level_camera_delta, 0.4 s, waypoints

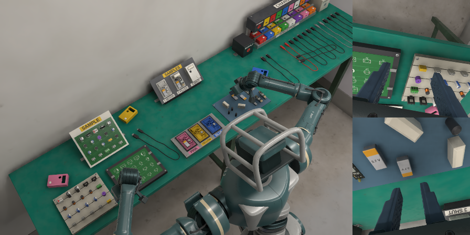R 252 1417 1191, -30 87 40, -80 0 -60, 27. L -254 1341 592, -24 97 9, -79 -14 -60, 60. Base. Camera 1474, -3 81 59, 100 3 0

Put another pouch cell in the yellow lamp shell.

R502508503500500500500 L500500500 B500500500
